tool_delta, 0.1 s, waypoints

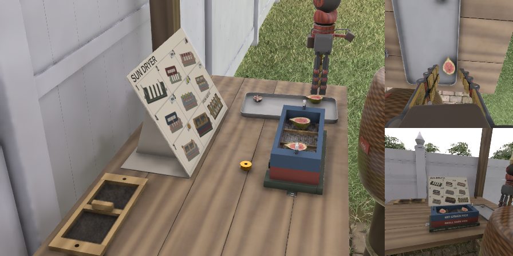R 396 604 1427, 0 100 -1, 16 1 99, 52. Camera 672, -1 47 88, 100 2 0

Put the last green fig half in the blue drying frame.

R501500522500500500495
